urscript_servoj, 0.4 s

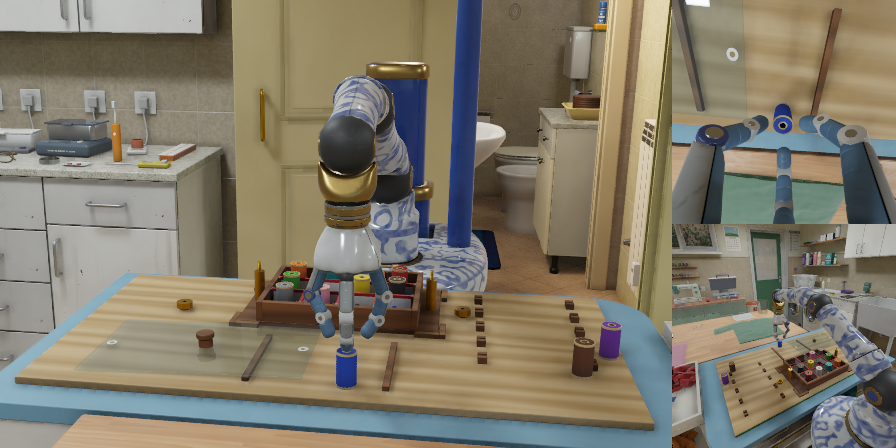R joints 2 54 9 44 -7 83 -63, 677 14 89, -1 1 -100, 40 92 1, 41, tips 0 -29 147, 24 14 146, -25 14 147. Torso joints 478. Base. Camera 1688 158 501, -96 -15 -25, -16 99 1
servoj([0.0418, 0.9406, 0.1557, 0.7720, -0.1144, 1.4405, -1.0944])
rq_move(181)
set_thumb([0.000, -0.029, 0.147])
set_index([0.024, 0.014, 0.146])
set_middle([-0.025, 0.014, 0.147])
set_torso([0.478])
set_base([0.000, 0.000, 0.0000])

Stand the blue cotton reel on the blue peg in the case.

servoj([0.0413, 0.9470, 0.1551, 0.7783, -0.1153, 1.4250, -1.0940])
